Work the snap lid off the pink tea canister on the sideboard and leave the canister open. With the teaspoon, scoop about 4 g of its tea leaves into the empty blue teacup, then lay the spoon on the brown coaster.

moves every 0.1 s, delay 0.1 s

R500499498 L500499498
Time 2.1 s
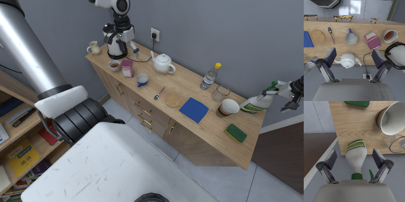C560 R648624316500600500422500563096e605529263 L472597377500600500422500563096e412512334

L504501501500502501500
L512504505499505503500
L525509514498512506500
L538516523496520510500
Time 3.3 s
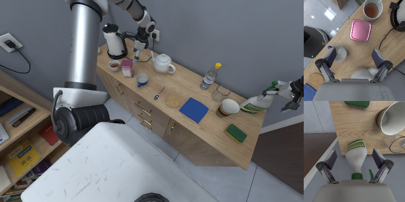C560 R648624316500600500422500563096e605529262 L470625405457590500498499600096e462522354

L476510507500509505500
L490503501
hold
hold
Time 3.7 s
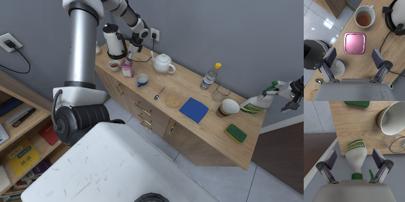C560 R648624316500600500422500563096e605529262 L462630408453588504509500600096e456527357

hold
hold
hold
L499498498
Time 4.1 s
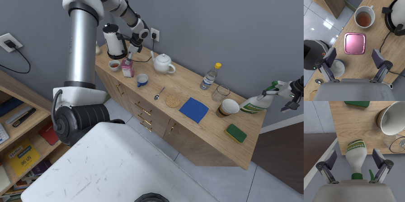C560 R648624316500600500422500563096e605529262 L462630408452588505509500600096e456527357

L499497497
hold
L500498498
hold
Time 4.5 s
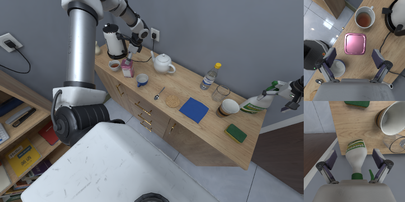C560 R648624316500600500422500563096e605529262 L462629408452588505509500600096e455526357

hold
L498502499
L496505499
L492512499
L489517500500501500500
L488521500
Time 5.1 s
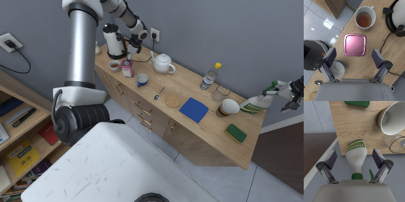C560 R648624316500600500422500563096e605529263 L460632408452588505509500600096e455528358

L488520500
L491515499
L494508499
L497503498
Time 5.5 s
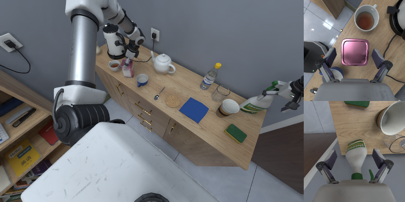C560 R648624316500600500422500563096e605529262 L456640408452588505510500600096e453533361

hold
hold
L500499499500500500464
hold
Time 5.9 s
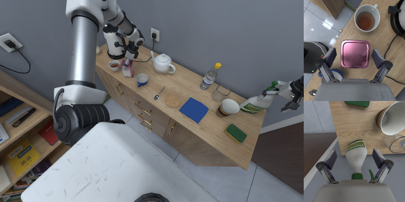C560 R648624316500600500422500563096e605529262 L455641408452588505510500599096e452534361

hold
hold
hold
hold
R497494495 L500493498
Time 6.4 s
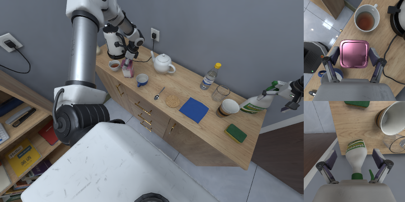C560 R648624316500600500422500563096e605529263 L455641409452588505510500600081e452534361

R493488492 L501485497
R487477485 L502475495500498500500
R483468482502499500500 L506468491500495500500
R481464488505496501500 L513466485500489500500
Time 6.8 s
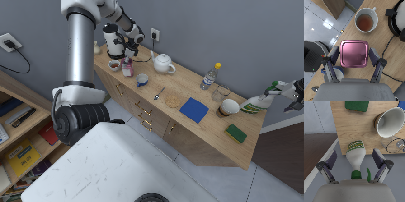C560 R644618312500600500422500563096e603523260 L455635407452588504508500600082e451531359

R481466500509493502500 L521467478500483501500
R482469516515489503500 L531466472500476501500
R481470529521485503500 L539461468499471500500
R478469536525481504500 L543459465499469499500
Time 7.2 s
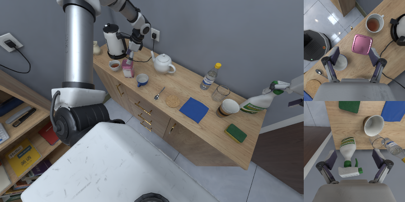C560 R637605315498599516415490552096e597511254 L465621399452588493482499598082e456522355

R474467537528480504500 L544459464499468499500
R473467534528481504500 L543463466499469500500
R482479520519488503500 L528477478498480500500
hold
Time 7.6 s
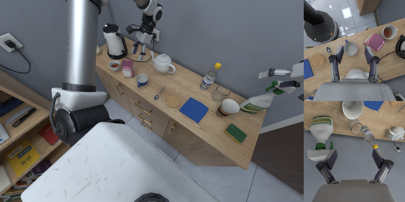C560 R626593330486587546406473522096e592505251 L482606386459588475445498583060e466513348

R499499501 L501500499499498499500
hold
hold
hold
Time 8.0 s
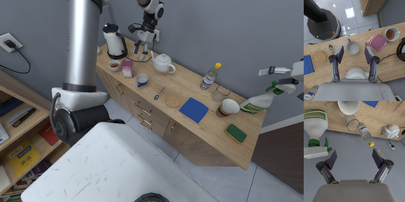C560 R626592331484586549406471519096e592505250 L483606386461588472442500581060e467513347

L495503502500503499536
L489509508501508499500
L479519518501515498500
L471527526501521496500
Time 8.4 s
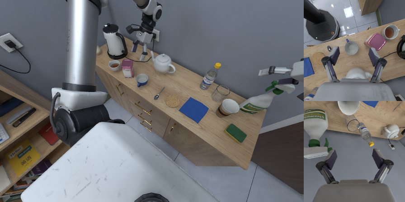C560 R626592331483585549406471519096e592505250 L480608389460588475448500585093e465514348

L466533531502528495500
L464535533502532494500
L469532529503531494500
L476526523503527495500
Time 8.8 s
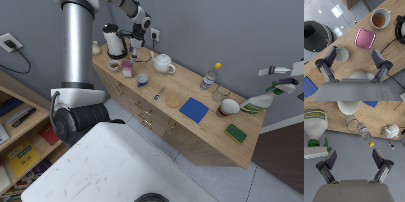C560 R626592331483585549406471519096e592505250 L467622401461592491484502599096e455521354

L485517515502520497500
L492510509502513498500
hold
L499500500501502500500
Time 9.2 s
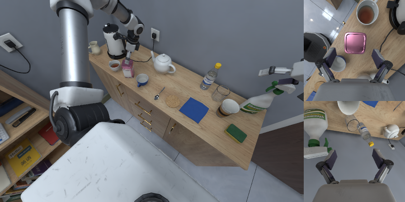C560 R626592330484585549406471519096e593505250 L461629407465593502508501600096e447526356

hold
hold
L500499498
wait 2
L501498498
hold
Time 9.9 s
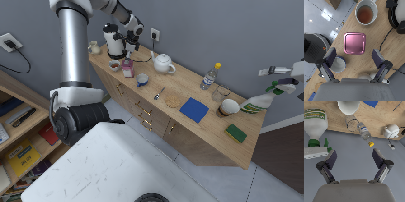C560 R626592331484585549406471519096e592505250 L461629408464593503509500600096e447526356

hold
L500499498
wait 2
L499502498
L497506499
L494513499
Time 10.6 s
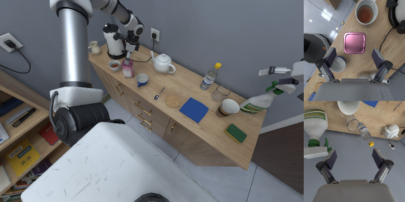C560 R626592331484585549406471519096e592505250 L461629408464593503509500600096e447526357

L492518499
L491522499
L491521499501499500500
L493516499
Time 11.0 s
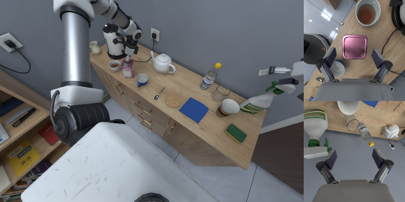C560 R626592331484585549406471519096e592505250 L459637408464593503509500600096e446530359

L496509499
L498503498
L500500498500500500500
hold
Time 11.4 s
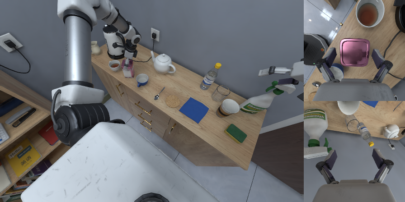C560 R626592330484585549406471519096e592505250 L457642408464593503508500600096e446533360

hold
hold
L499499499500500500464
hold
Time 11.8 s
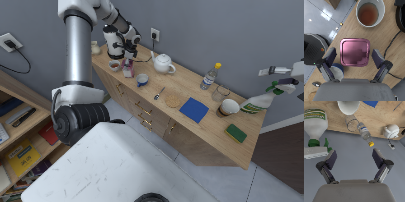C560 R626592331484585549406471519096e592505250 L457642408464593503508500600096e446533360

hold
hold
hold
L500499498
hold
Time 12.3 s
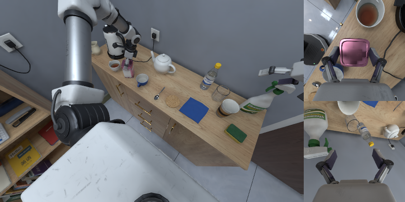C560 R626592331484585549406471519096e592505250 L457642408464593503508500600081e446534360

hold
R500497498 L500494498
R499495499 L501487498
R499490499 L503475499
R497487499 L505467498500499500500
R495488501503499500500 L512463494500494500500
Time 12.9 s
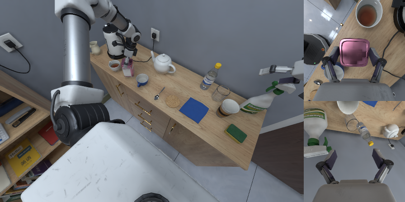C560 R625590331483586549406471519096e592504249 L457637408464593503508500600081e445531359

R492491503505497500500 L521463488500489500500
R488495505508495500500 L533466482500482501500
R485499506511494500500 L542469477500476500500
R482501508514492500500 L549469474500473500500
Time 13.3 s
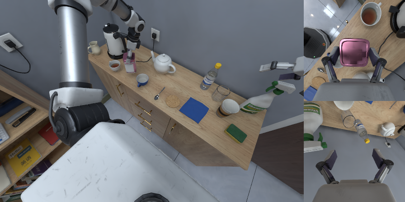C560 R622587333482582554406470514096e590502249 L465624404464593498494500600081e450522355

R479501508517490501500 L552469472500471500500
R477501507519489501500 L553470471500470499500
R477501506520489501500 L553472470500470499500
R477502506520489501500 L554473471500470499500
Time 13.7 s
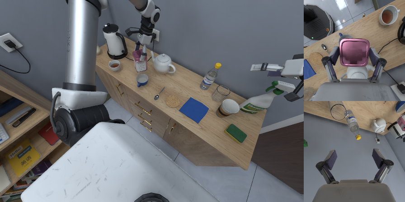C560 R614587336474569567405469496096e588502250 L485612394467593485456499590081e466515349

R477502506521489501500 L554475471499470499500
R478502505521489501500 L555476472499470499500
R479502504521489500500 L554477472499470499500
R480502503521488500500 L554478473500471499500
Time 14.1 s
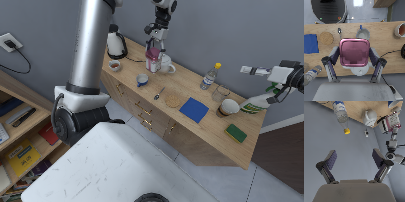C560 R604588340463549579408473473096e589506253 L507602383476593473423499564081e480510342

R479503502521488501500 L554479474500470499500
R481503502521488501500 L553481475500470499500
R482503501520489501500 L553482476499470499500
R484503500519490501500 L552483476499470499500
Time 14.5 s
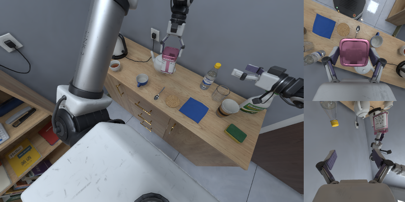C560 R596590342450526582414483453096e593513259 L528594373489594466404499529081e491508334

R486503498517490501500 L551484477500470499500
R489503497514492501500 L550485478500470499500
R492502497511494501500 L549485480500470499500
R492501499508495501500 L550485482500470499500
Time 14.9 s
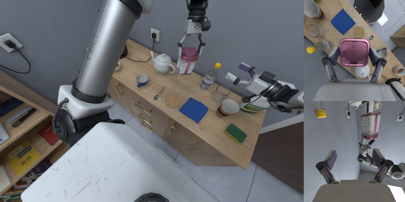C560 R591591342439507579421495439096e596521264 L548588364503594465401499488081e500507326

R493501502506497500500 L549485484500470499500
R493501504 L545485486500473498500
R494501504 L540486489500476498500
R495499503 L528489492500483499500
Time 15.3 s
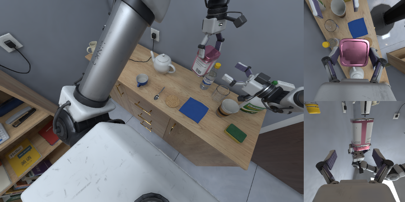C560 R588592343436500576424500436096e595525267 L568582358517594469413499450081e507507318

R497499502 L518493495500489499500
L508496498500494499500
L502498499
hold
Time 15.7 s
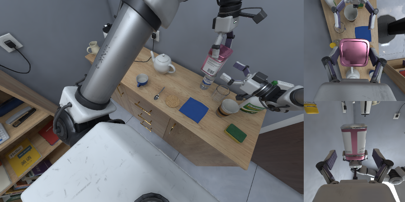C560 R587592344436500576424500436096e594526268 L577579356523593473423500436081e511507315

hold
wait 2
R498498498 L498499499
hold
hold
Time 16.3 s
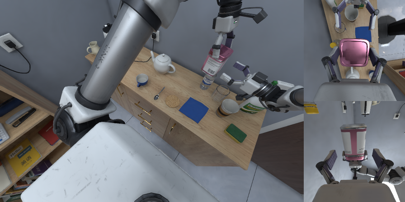C560 R587592344436500577423500436096e594526268 L577579356523593473424500435081e511507315

hold
R496499502
R492499507
R485499515500499500500
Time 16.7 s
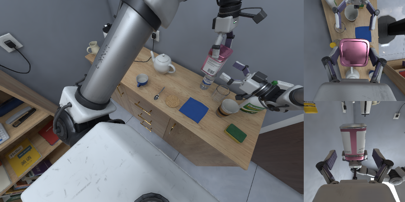C560 R586592345436500576424500436096e593526268 L577579356523593473424500435081e511507315

R480499521 L498499500
R476499525
R477499524
R482499518
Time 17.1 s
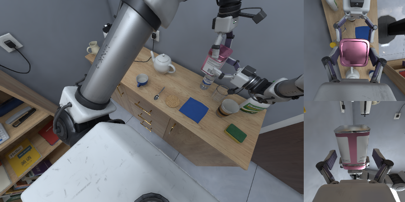C560 R578592354435500576424500435096e586528273 L577579357523593473424500435081e511507315

R489499511
R495499504
R498499500
hold
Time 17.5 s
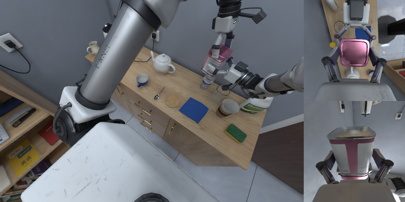C560 R574592358435500576424500435096e581530276 L577579357523593473424500435081e511507315

hold
R499499499500500500464
hold
hold
hold
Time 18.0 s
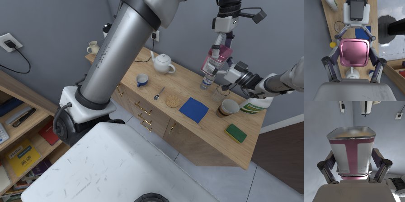C560 R574592358435500576424500435086e580530276 L577579357523593473424500435081e511507315

hold
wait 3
L500497499500500500500
L500496499
L500494499499500501500
